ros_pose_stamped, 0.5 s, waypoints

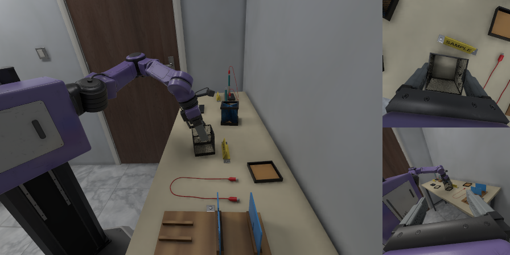R 352 -173 301, 2 100 -7, 100 -3 -4, 94. L 353 499 86, 22 22 -95, 70 -71 0, 80. Base. Camera 749 7 444, -60 65 -47, 76 64 -9
right_pose: {position: {x: 0.3521, y: -0.1728, z: 0.3011}, orientation: {x: -0.535, y: -0.499, z: -0.478, w: 0.487}}
right_gripper: {position: 0.0940}
left_pose: {position: {x: 0.3530, y: 0.4987, z: 0.0865}, orientation: {x: -0.914, y: -0.374, z: -0.145, w: 0.059}}
left_gripper: {position: 0.0798}
base: {forward: 0.0000, left: 0.0000, turn_left: 0.000}

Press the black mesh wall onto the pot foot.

right_pose: {position: {x: 0.3518, y: -0.1724, z: 0.3009}, orientation: {x: -0.533, y: -0.501, z: -0.479, w: 0.485}}
left_pose: {position: {x: 0.3812, y: 0.4831, z: 0.1603}, orientation: {x: -0.914, y: -0.374, z: -0.146, w: 0.059}}
left_gripper: {position: 0.0698}
base: {forward: -0.0001, left: 0.0000, turn_left: 0.000}
